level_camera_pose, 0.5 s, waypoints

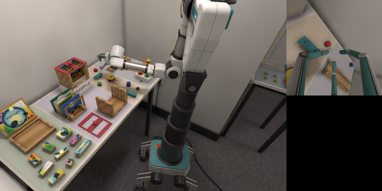R -282 714 1124, -50 65 58, 37 -44 82, 42, tips 0 -28 199, 23 14 200, -24 14 199. Base. Camera 1595, 3 68 74, 100 -4 0
R429679531450565558537456582042t500500500i500500500m500500500 B500500500

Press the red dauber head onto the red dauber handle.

R415687531447566553538462585042t500500499
